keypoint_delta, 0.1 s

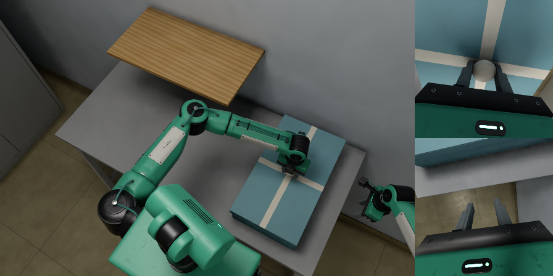R 439 1292 437, -27 95 16, 51 0 86, 40. L 220 1334 605, -1 100 0, 86 1 -51, 41. Base. Camera 1452, -7 86 50, 100 8 0

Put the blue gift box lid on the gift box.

R500500500500500500500500500 L500501500492500506510500497 B500500500
